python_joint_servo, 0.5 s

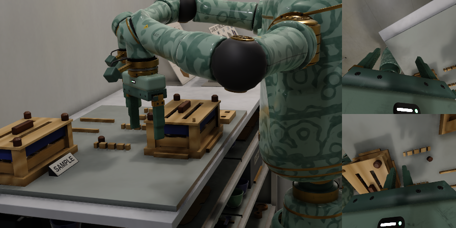R joints 110 8 -102 81 -107 98 -39, 506 5 155, 0 0 -100, 98 -17 0, 19. L joints 101 74 -83 123 136 -120 -49, 400 336 180, 0 0 -100, 65 -76 0, 96. Torso joints 286. Base. Camera 165 1401 500, 16 -95 -26, -99 -15 -5
right.servo_j([1.928, 0.142, -1.776, 1.422, -1.873, 1.712, -0.676])
right.gripper.move(0.019)
left.servo_j([1.758, 1.298, -1.440, 2.152, 2.371, -2.088, -0.857])
left.gripper.move(0.096)
torso.move(0.286)
base.move(0.000, 0.000, 0.000)

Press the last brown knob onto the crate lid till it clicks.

right.servo_j([1.818, 0.079, -1.859, 0.936, -1.840, 1.668, -1.076])
right.gripper.move(0.036)
